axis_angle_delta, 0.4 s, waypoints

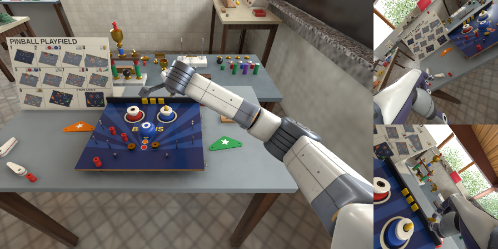R 717 -95 936, 35 -17 -92, 93 18 32, 2, tips 16 33 125, 16 57 126, 6 44 66, -10 42 59, -21 40 54. L 377 442 1006, 0 0 -100, -99 10 0, 72, tips 15 13 123, 15 -106 124, 6 -43 75, -10 -40 66, -22 -39 59. Base. Head -13 44. Camera 130 -18 1334, 70 -16 -70, -22 -98 0

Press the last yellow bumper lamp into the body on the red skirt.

right position: -0.7 10.4 0.0; rotation: -0.82 -0.06 0.56 32.4; gripper: 0.0; thumb: 0.1 0.8 -0.2; index: 0.1 -0.6 -0.2; middle: 0.0 0.0 0.0; ring: 0.0 0.0 0.0; little: 0.0 0.1 -0.1
left position: 0.0 0.0 0.0; rotation: -0.74 -0.67 -0.06 0.1; gripper: 7.2; thumb: 0.0 0.0 0.0; index: 0.0 0.0 0.0; middle: 0.0 0.0 0.0; ring: 0.0 0.0 0.0; little: 0.1 0.1 0.0
base: 0.0 0.0 0.0
